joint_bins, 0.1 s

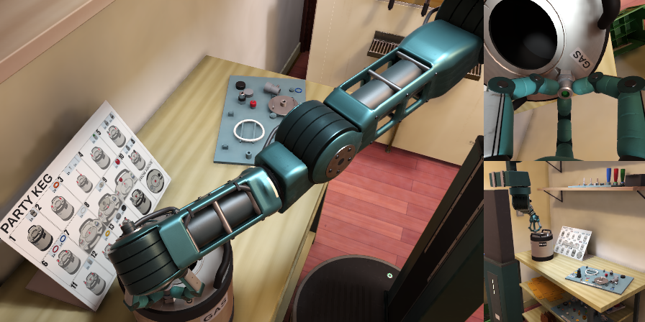R joints -49 73 18 -38 -106 -73, 507 386 1052, 0 -1 -100, -43 90 -1, 14, tips 0 -16 138, 17 10 136, -9 5 137. Torso joints 743. Base. Camera 321 665 1705, 14 -67 -73, -98 -20 0

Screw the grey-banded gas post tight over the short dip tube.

128 118 151 124 126 110 32 128 128 128 130 129 128 126 129 128 128 128 128 128
